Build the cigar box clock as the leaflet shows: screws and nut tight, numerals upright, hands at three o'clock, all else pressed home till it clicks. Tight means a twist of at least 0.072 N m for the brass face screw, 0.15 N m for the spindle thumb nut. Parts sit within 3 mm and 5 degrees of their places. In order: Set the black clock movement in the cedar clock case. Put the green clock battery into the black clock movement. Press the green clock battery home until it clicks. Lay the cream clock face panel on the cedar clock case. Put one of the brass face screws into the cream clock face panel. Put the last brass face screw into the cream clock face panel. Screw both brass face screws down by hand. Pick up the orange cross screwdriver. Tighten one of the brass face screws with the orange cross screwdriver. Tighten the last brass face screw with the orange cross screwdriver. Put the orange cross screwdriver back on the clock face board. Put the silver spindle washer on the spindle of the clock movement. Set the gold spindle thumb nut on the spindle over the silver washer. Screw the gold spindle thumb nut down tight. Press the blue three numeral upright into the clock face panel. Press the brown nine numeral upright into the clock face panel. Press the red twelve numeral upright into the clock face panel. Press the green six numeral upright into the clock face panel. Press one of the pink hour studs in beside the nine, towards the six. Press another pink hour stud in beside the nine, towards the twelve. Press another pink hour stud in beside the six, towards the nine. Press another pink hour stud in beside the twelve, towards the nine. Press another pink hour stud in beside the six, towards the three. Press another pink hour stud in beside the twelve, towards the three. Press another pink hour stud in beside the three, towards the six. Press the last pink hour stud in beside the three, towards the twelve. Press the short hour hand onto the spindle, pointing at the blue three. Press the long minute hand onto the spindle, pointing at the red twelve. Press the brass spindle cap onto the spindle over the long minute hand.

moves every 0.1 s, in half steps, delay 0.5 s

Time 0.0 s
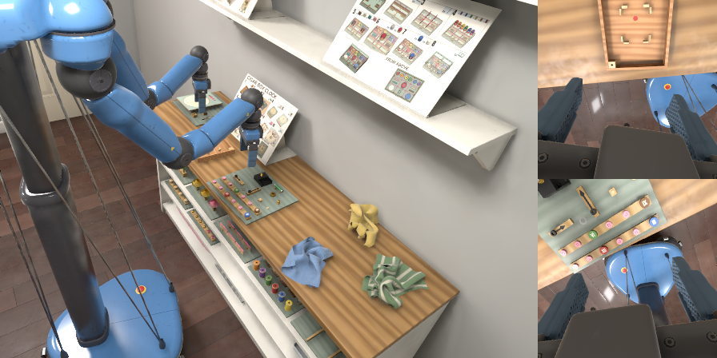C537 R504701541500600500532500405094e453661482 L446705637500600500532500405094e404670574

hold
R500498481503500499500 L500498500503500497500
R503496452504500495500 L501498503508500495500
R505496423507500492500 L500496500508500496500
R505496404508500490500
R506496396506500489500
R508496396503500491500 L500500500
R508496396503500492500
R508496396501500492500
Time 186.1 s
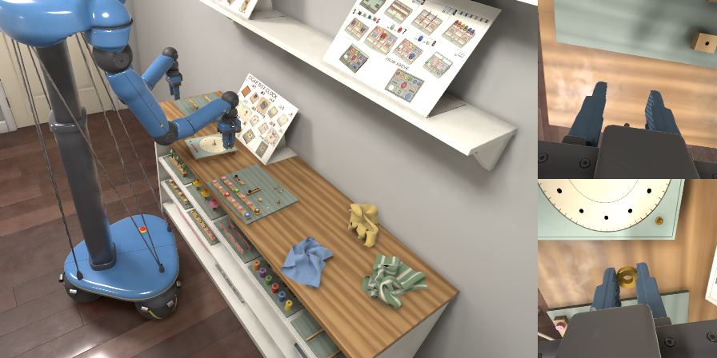C537 R477744624500600500572500569022e422697568 L400740723504600506556503417044e365706650

R494500506
hold
hold
hold
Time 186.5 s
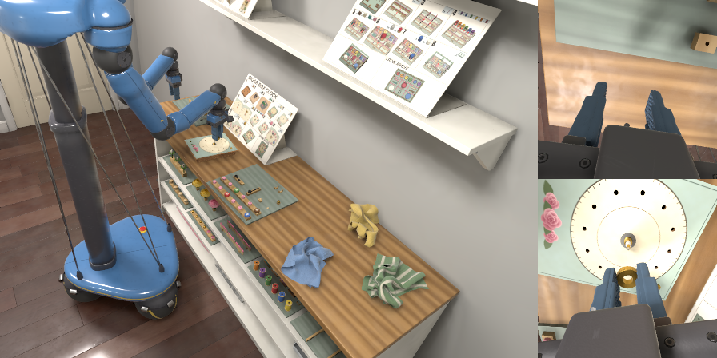C537 R464744639500600500553500585022e419696574 L400740723504600506556503417044e365706650

hold
R500516500
R502532501
R502534501
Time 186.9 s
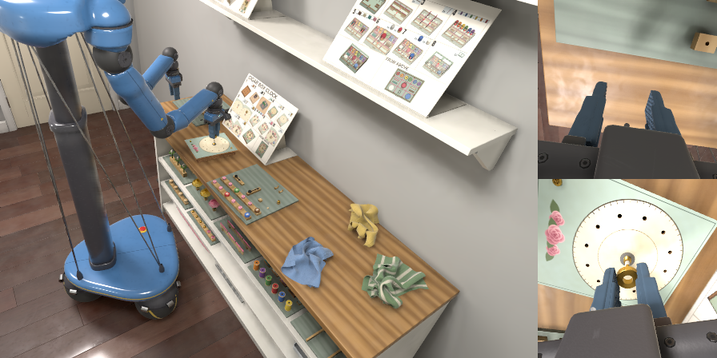C537 R462745641500600500551500586022e419696574 L400740723504600506556503417044e365706650

R500526500
R498522499
R500518500500506500500
R500508500500544500500
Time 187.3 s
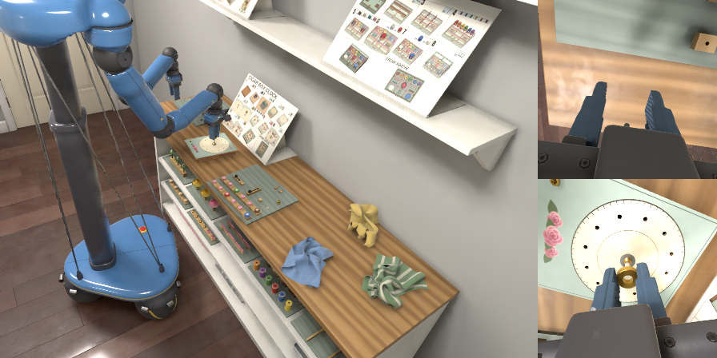C537 R462748641500600499551500586022e419696574 L400740723504600506556503417044e365706650

R501504498500586500500
R501504498500604500500
R499504497500608500500
R498504499500608500500
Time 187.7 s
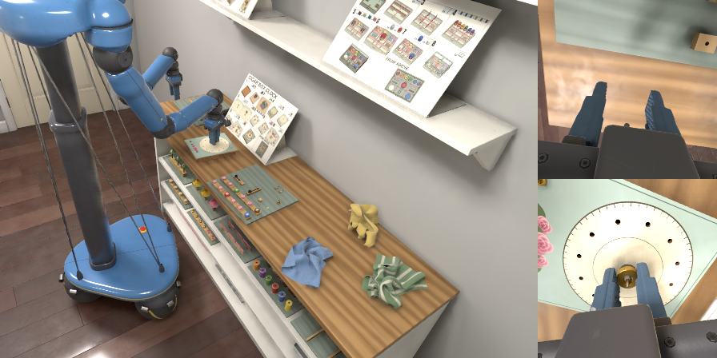C537 R462753641500600500552500585022e419696574 L400740723504600506556503417044e365705650

R498504499500608500500
R498504499500608500500
R498504499500608500500
R498504499500608500500
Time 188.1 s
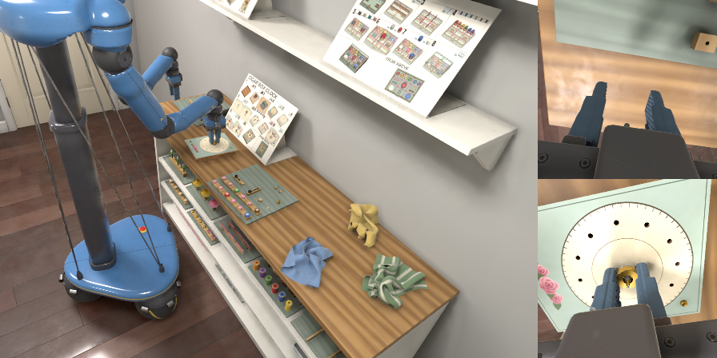C537 R462753641500600500598500519022e419696574 L400740723504600506556503417044e365705650

R498504499500608500500
R498504499500608500500
R498504499500608500500
R498504499502608501500
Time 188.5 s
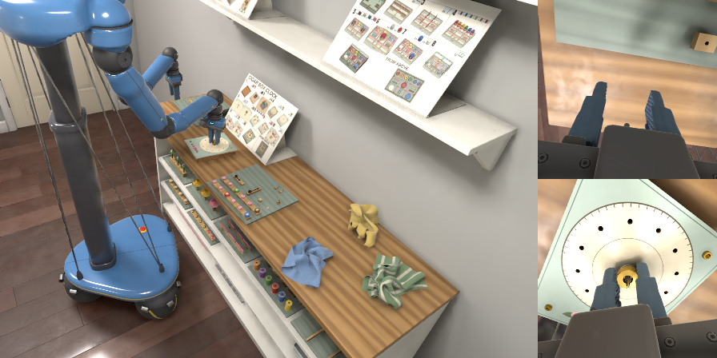C537 R462753641500600500581500441022e419696574 L400740723504600506556503417044e365705650

R498504499502608501500
R498504499500608500500
R498504499500608500500
R498504499500608500500
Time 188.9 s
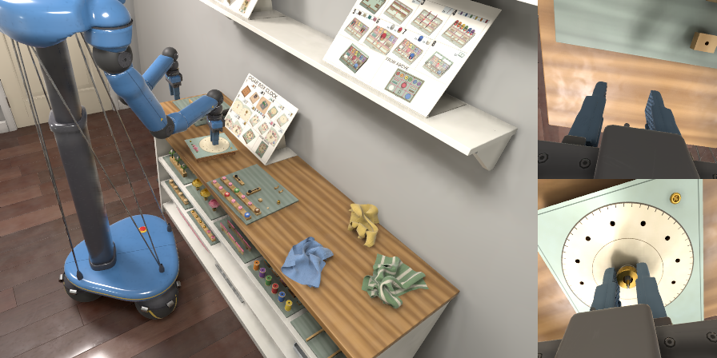C537 R462753641500600500522500402022e419696574 L400740723504600506556503417044e365705650

R498504499500608500500
R498504499500606500500
R498502499500608500500
R500502500500608500500
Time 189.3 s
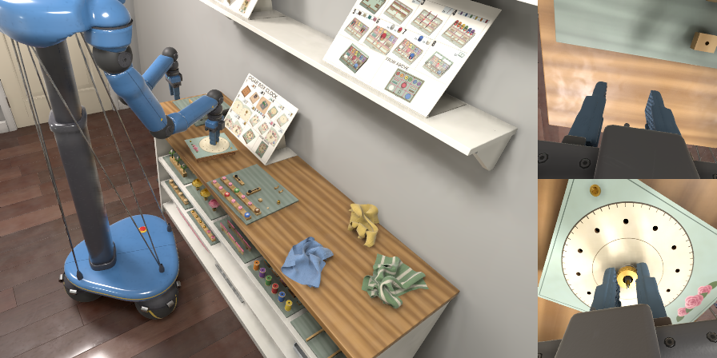C537 R462754641500600500444500417022e419696574 L400740723504600506556503417044e365705650

R500502500500600500515
R500502500500562500505
R500502500500522500500
hold
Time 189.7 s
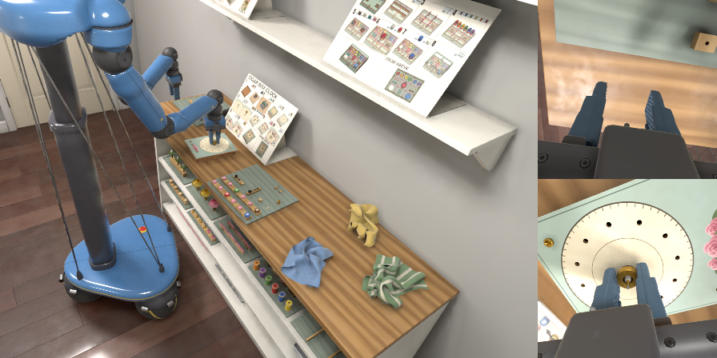C537 R462754641500600500401500485022e419696574 L400740723504600506556503417044e365706650

hold
hold
R500500500500492500500
R498500499500456500500
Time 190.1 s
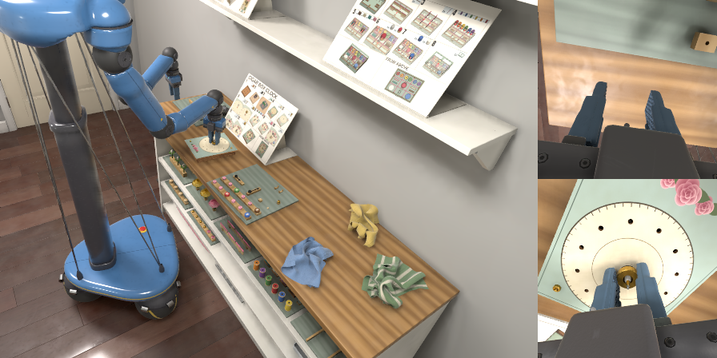C537 R462754641500600500405500532027e419696574 L399740723504600506556503417044e365706650

R500498500500418500500
R500498500500402500500
R500500500500400500500
R500500500500398500500
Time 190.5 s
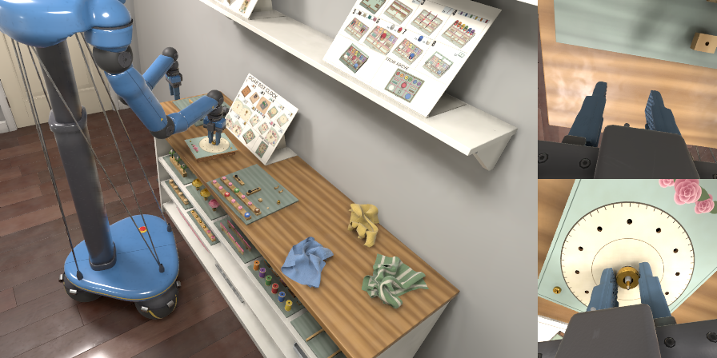C537 R462754641500600500403500526027e419696574 L400740723504600506556503417044e365706650

R500500500500398500500
R500500500500398500500
R498500499500398500500
R500498500500398500500
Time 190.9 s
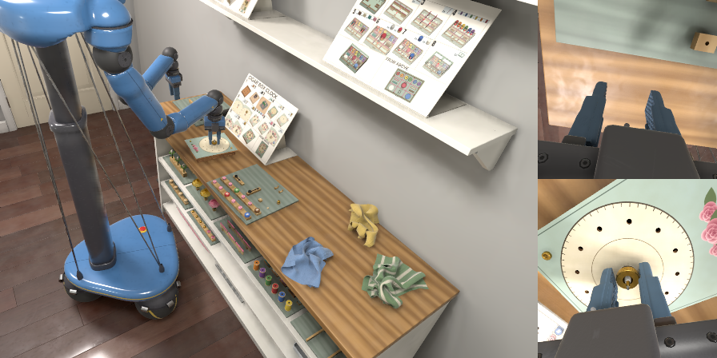C537 R462754641500600499412500453027e419696574 L400740723504600506556503417044e365706650

R500498500499398502500
R500500500499398502500
R500500500500398500500
R500500500500398500500
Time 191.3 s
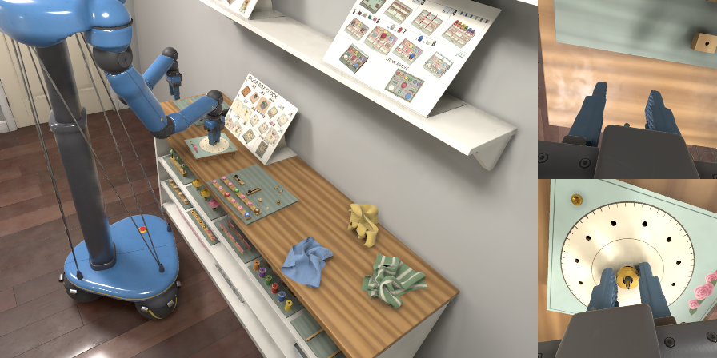C537 R462754641500600500462500408027e418696574 L400740723504600506556503417044e365706650

R500500500500398500500
R500500500500398500500
R500498500500398500500
R498498499500398500500
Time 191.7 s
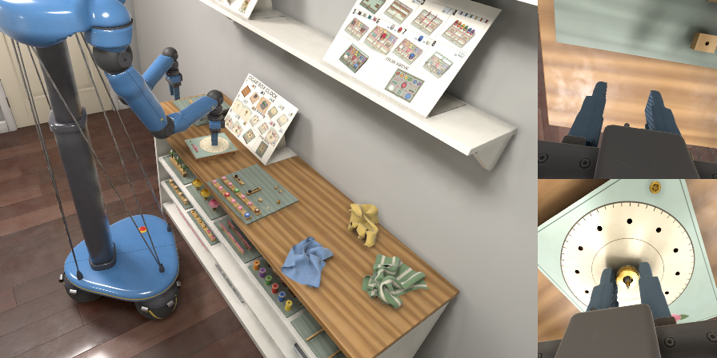C537 R462754641500600500538500408027e419696574 L400740723504600506556503417044e365706650

R500500500500398500500
R500500500500398500500
R500500500500398500500
R501500498500398500500
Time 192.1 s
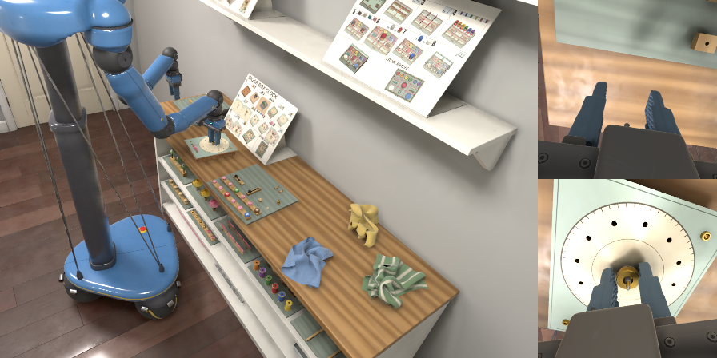C537 R462754641500600500596500471027e419696574 L400740723504600506556503417044e365706650

R501500498500398500500
R500498500500398500500
R498498499500400500500
R498500499500398500500
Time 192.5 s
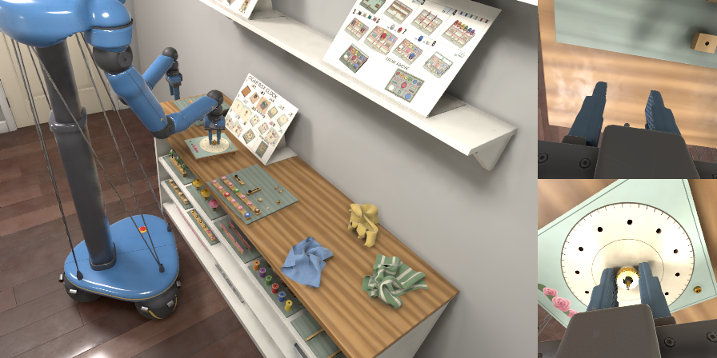C537 R462754641500600500592500538027e419696574 L400740723504600506556503417044e365706650

R500500500500398500500
R500500500500398500500
R500500500500406500500
R500500500500442500500
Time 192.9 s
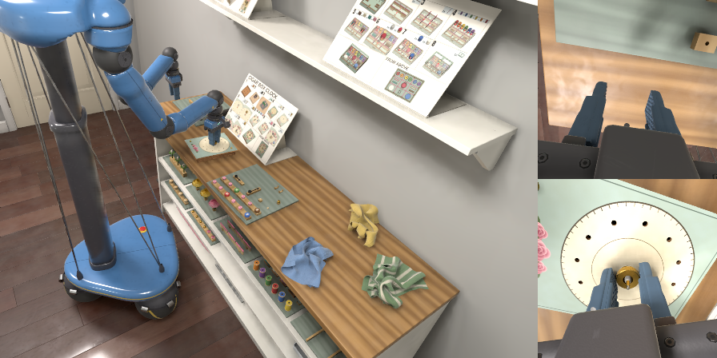C537 R462754641500600500529500596027e419696574 L400740723504600506556503417044e365706650

R500498500500480500500
hold
hold
R500498500
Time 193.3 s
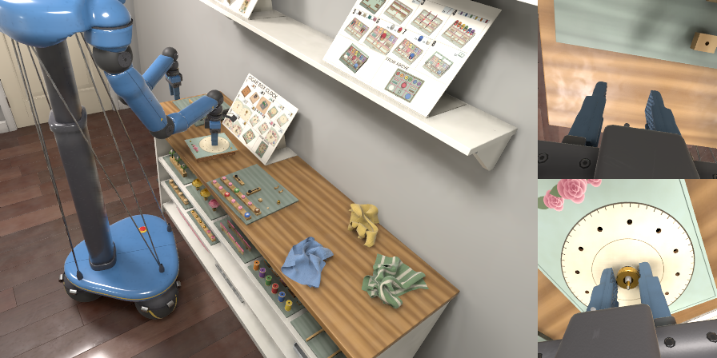C537 R462754641500600500464500593027e419696574 L400740723504600506556503417044e365706650

R500496500503500499473
R500496500
hold
hold
hold
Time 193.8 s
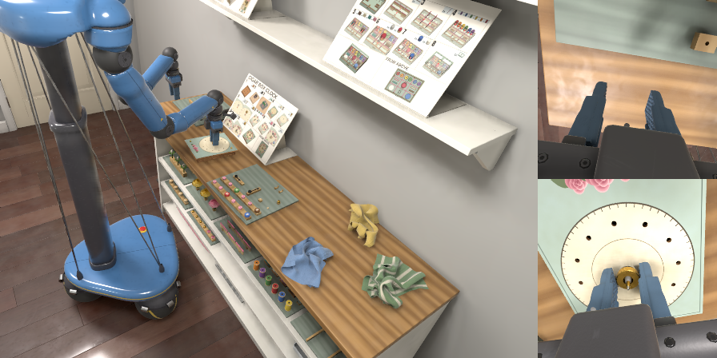C537 R462754641500600499456500590027e419696574 L400740723504600506556503417044e365706650

hold
hold
R500502500
R500504500500508500500
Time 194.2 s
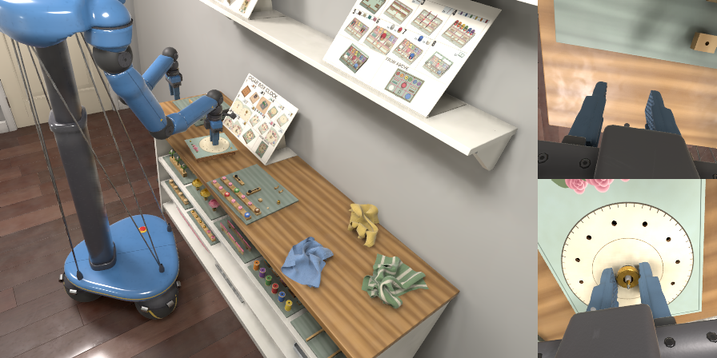C537 R462753641500600501456500590022e418697573 L400740723504600506556503417044e365706650

R500504500500544500500
R500504500500582500500
R500504500500600500500
R500504500500602500500
R500504500502604501500
R500504500502604501500
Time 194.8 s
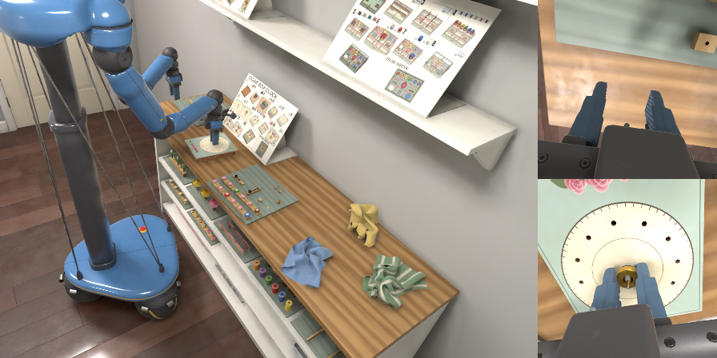C537 R462753641500600500462500593022e418696574 L399740723504600506556503417044e365705650

R501504498499604502500
R501504498499604502500
R499504497500604500500
R499504497500602500500
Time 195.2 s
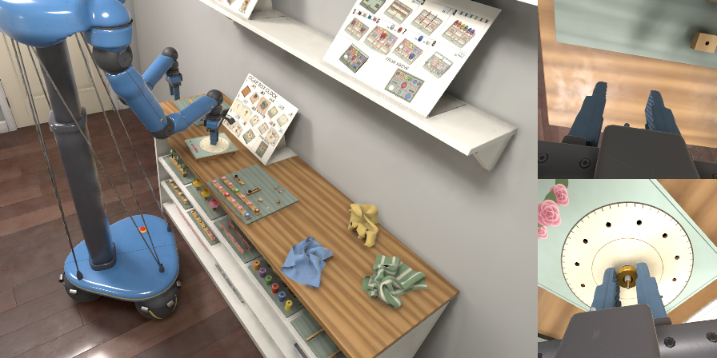C537 R462754641501600500535500594022e418696574 L399740723504600506556503417044e365705650

R499502497501602503500
R498502499501604503500
R498502499500604500500
R498502499500602500500
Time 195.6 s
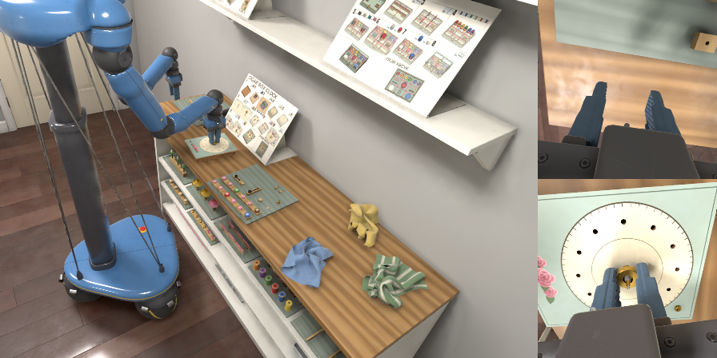C537 R462754641500600500591500541022e418696574 L399740723504600506556503417044e365706650

R498502499501602503500
R501502498501602503500
R501502498499602502500
R498502499500602500500
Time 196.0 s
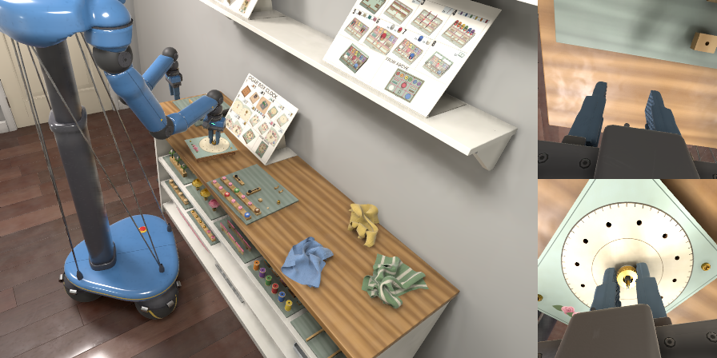C537 R462754641501600500590500456022e418696574 L400740723504600506556503417044e365706650

R498502499500602500500
R498502499502602501500
R500502500502602501500
R500502500502602501500
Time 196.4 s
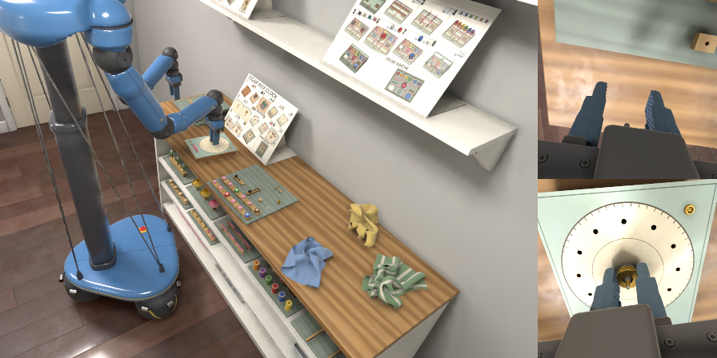C537 R462754641500600500532500405022e419696574 L399740723504600506556503417044e365706650

R500502500500602500500
R500502500500602500500
R500502500502602501500
R500502500502602501500
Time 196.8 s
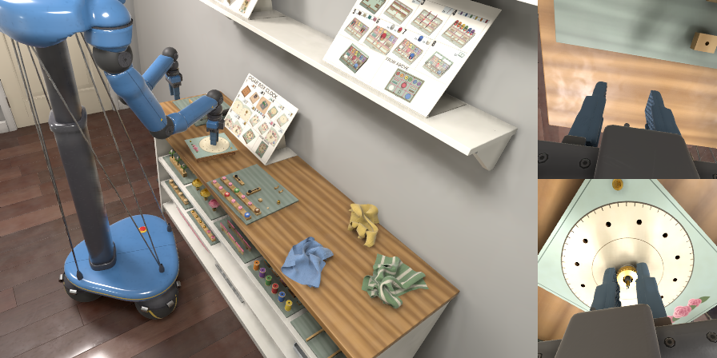C537 R462754641500600500456500410022e418696574 L400740723504600506556503417044e365705650

R500502500500602500500
R500502500500594500515
R500502500500560500505
hold
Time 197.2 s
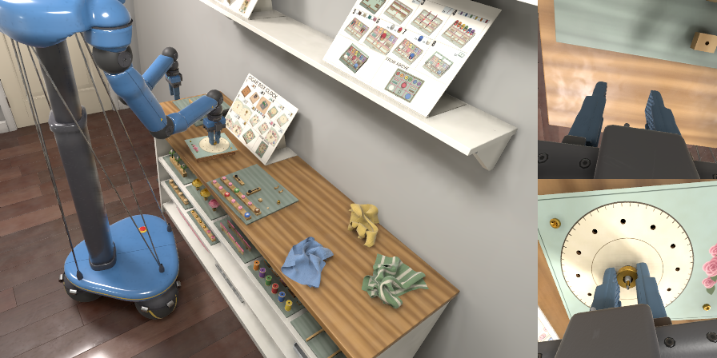C537 R462754641500600500409500459022e418696574 L400740723504600506556503417044e365706650

hold
hold
R500498500
R500498500500492500500
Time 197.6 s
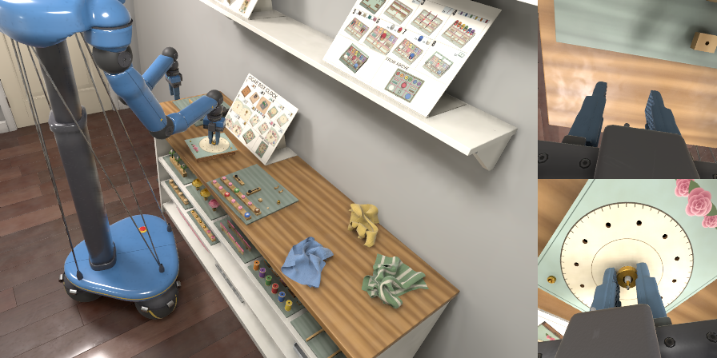C537 R462754641500600500404500529023e418696574 L399740723504600506556503417044e365706650

R500498500500456500500
R500500500500418500500
R500500500500402500500
R500500500500400500500
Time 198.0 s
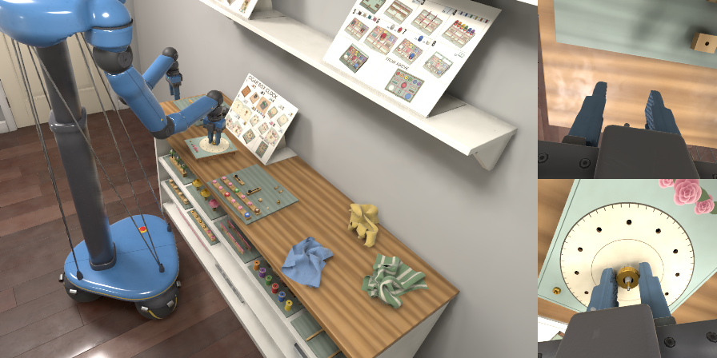C537 R462754641500600500405500532027e418696574 L400740723504600506556503417044e365706650

R500500500500398500500
R500500500500398500500
R500498500500398500500
R500498500500398500500
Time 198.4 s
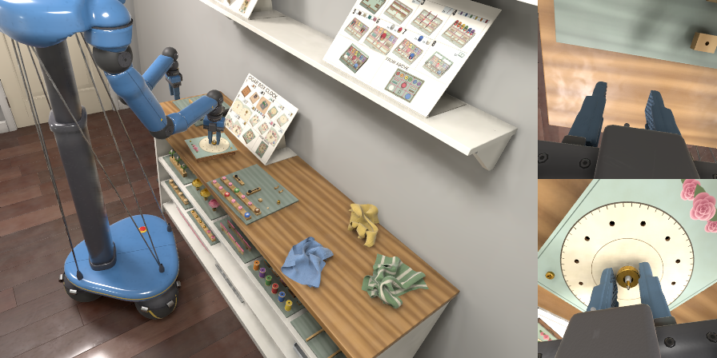C537 R462754641500600500400500490027e418696574 L400740723504600506556503417044e365706650

R501500498500398500500
R501500498500398500500
R498500499500398500500
R498500499500398500500
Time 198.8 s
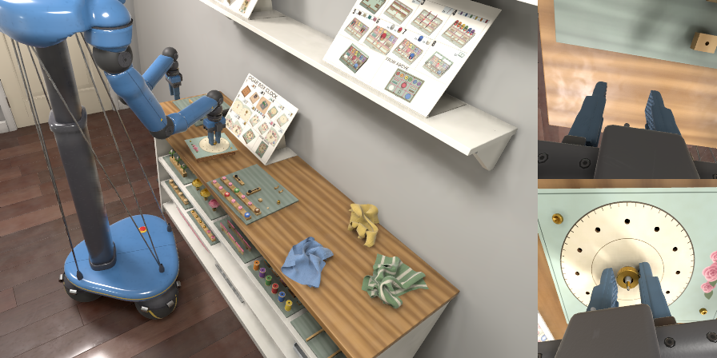C537 R462754641500600500436500423027e419696574 L400740723504600506556503417044e365706650

R500500500500398500500
R500498500501398498500
R500498500501398498500
R500500500498398499500
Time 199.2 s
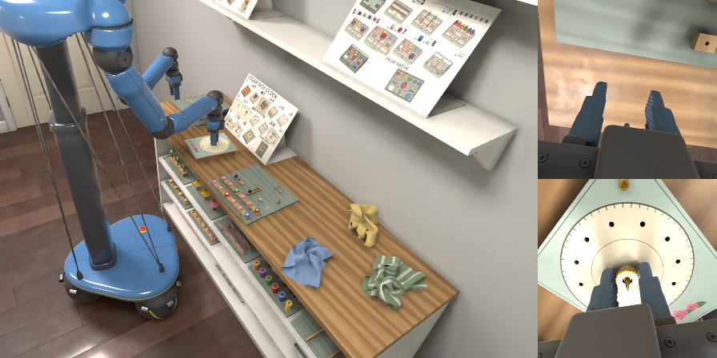C537 R462754641500600500509500400027e419696573 L400740723504600506556503417044e365706650

R500500500498398499500
R500500500500398500500
R500500500500398500500
R500500500500398500500
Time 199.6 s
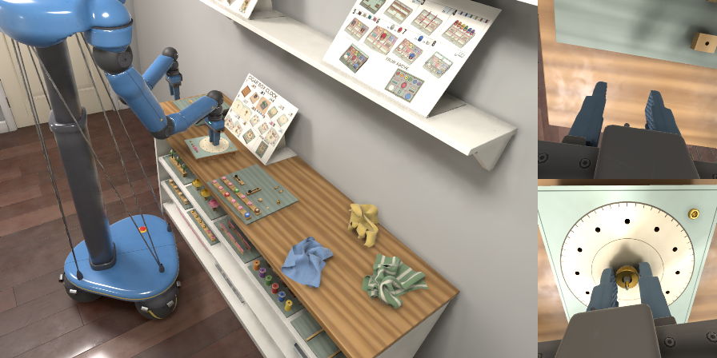C537 R462754641500600501583500444027e418697573 L400740723504600506556503417044e365706650

R500498500500398500500
R500498500500398500500
R500500500501398498500
R498500499501398498500
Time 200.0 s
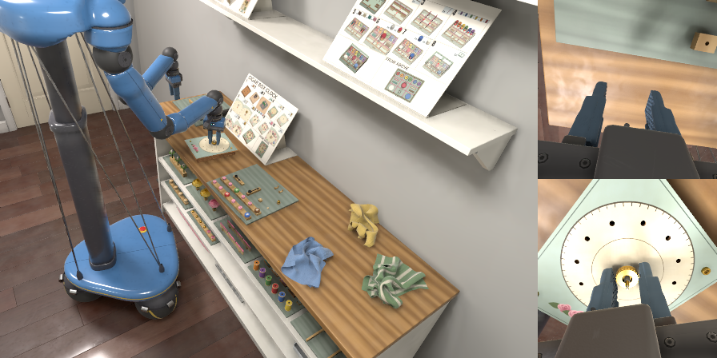C537 R462754641500600500600500510027e419696574 L400740723504600506556503417044e365706650

R498500499500398500500
R500500500500400500500
R500500500500398500500
R500498500501404498500
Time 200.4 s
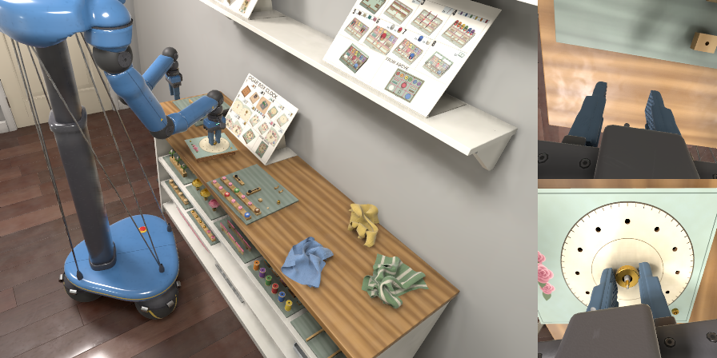C537 R462754641500600500563500577027e419696574 L400740723504600506556503417044e365706650

R500498500501442498500
hold
R500500500500498500500
hold
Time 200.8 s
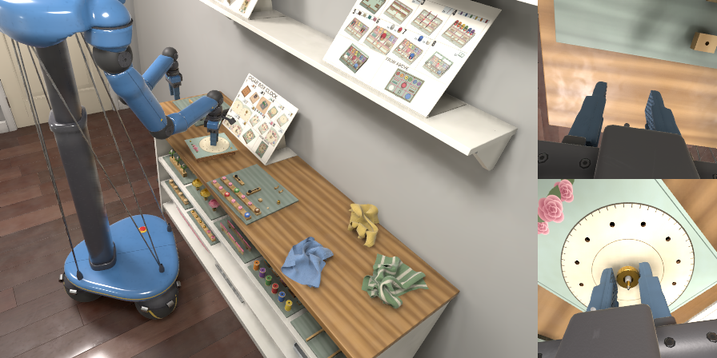C537 R462754641500600500491500600027e419696574 L400740723504600506556503417044e365706650

hold
R501498498
R501498498497500501473
hold
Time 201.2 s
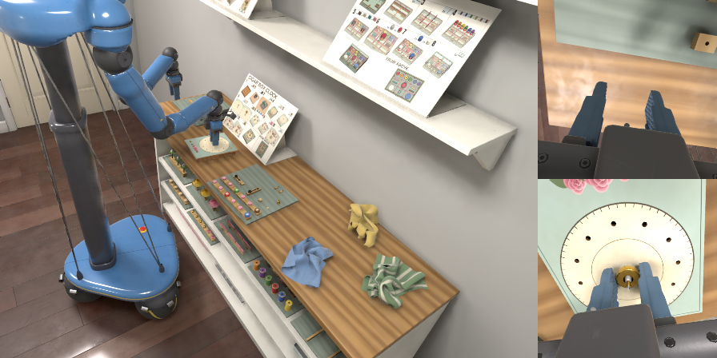C537 R462754641500600501456500590027e418697573 L400740723504600506556503417044e365706650

R500498500
hold
hold
hold
hold
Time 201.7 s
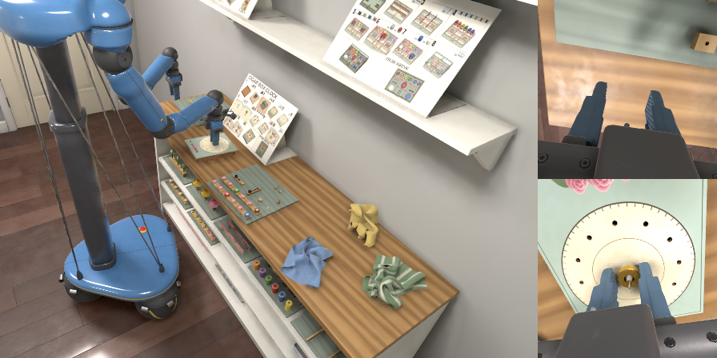C537 R462754641500600499456500590027e419696574 L400740723504600506556503417044e365705650

R498502499
R498504499500508500500
R498504499500544500500
R498504499500582500500
R498504499500600500500
R498504499500602500500
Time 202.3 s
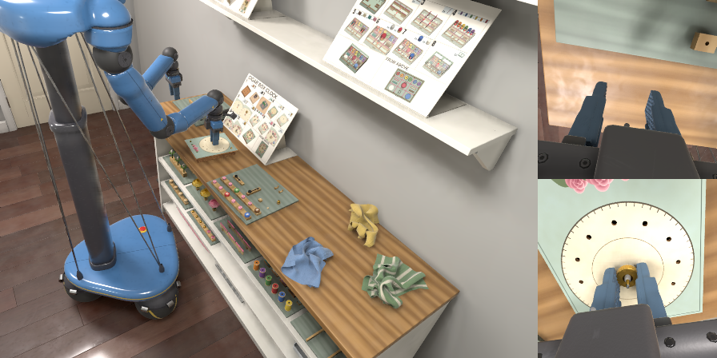C537 R462754641500600500456500590022e419696574 L400740723504600506556503417044e365705650

R498504499500602500500
R500504500500604500500
R500504500500604500500
R499504502500604500500
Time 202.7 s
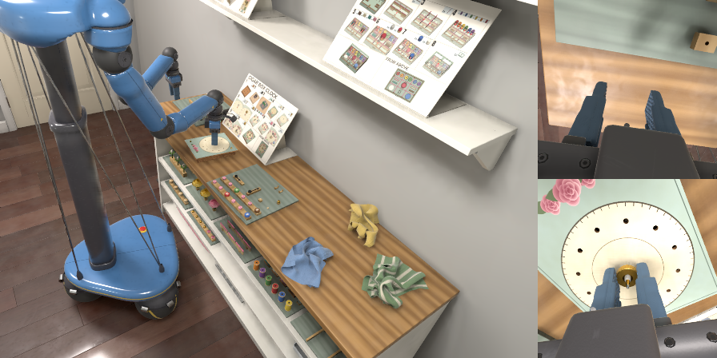C537 R462754641500600500507500600022e419696574 L400740723504600506556503417044e365705650

R499504502500604500500
R500504500500604500500
R500504500500604500500
R500504500500602500500
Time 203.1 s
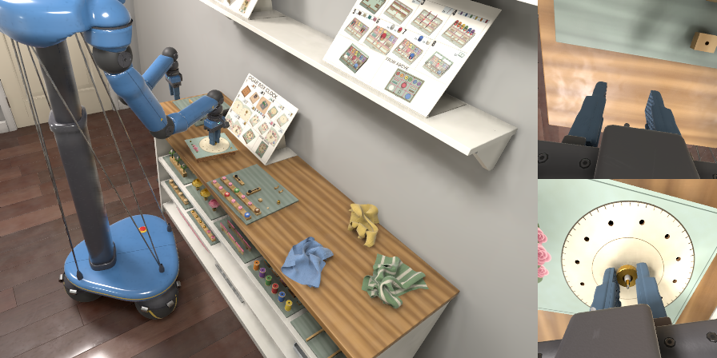C537 R462754641500600500581500559022e419696574 L399740723504600506556503417044e365705650

R500504500500602500500
R500504500500604500500
R500504500500604500500
R500504500500604500500
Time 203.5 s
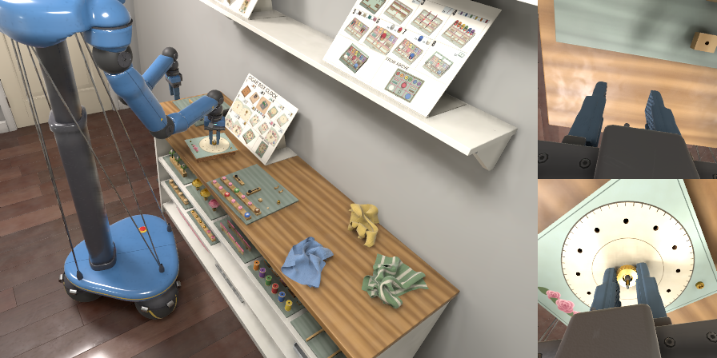C537 R462754641500600500599500484022e419696574 L399740723504600506556503417044e365706650

R500504500500604500500
R500502500500604500500
R501502498500604500500
R501502498500602500500
